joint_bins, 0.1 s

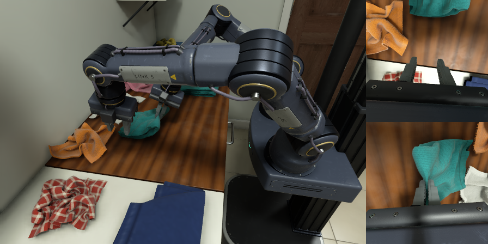R joints -8 60 50 84 -79 73 -16, 527 76 869, 38 1 -93, 92 7 38, 5. L joints 22 34 30 69 -26 72 -83, 583 271 951, 17 -21 -96, -99 -2 -16, 40. Torso joints 413. Base. Camera 286 719 1349, 18 -78 -61, -98 -21 -3

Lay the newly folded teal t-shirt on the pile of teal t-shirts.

128 126 131 122 135 132 122 7 128 128 128 128 128 128 128 92 128 128 128 128
